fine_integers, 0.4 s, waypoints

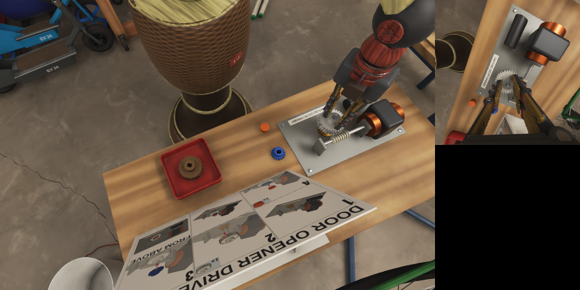R 576 -51 87, 1 0 -100, 100 7 1, 26. Camera 601 -447 643, -31 24 -92, 73 68 -7
57597,-5065,8710,21401,22865,42,2597

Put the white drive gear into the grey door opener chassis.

57652,-5071,7760,21392,22848,48,0
